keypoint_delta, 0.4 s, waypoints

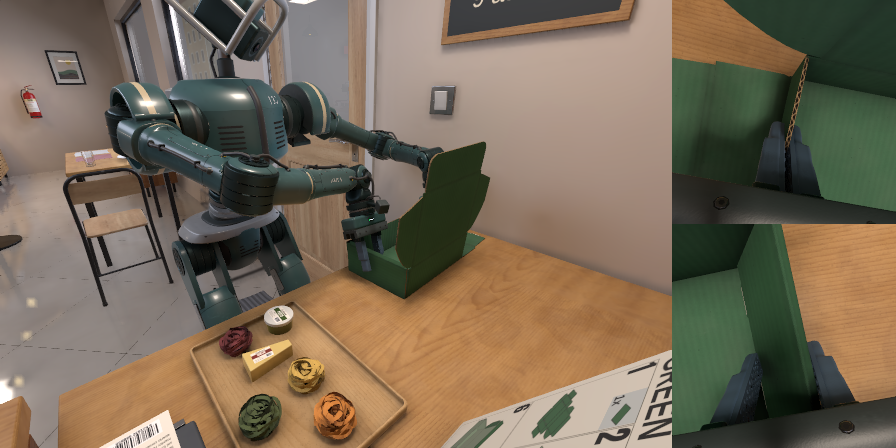R 82 392 662, 20 92 -34, -73 -9 -68, 42. L 297 381 799, 20 95 -23, -76 0 -66, 2. Base. Camera 1235, -1 40 92, 100 2 0

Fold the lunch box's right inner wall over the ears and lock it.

R498512495481501485498498502 L502501500506500505499499499 B500500500
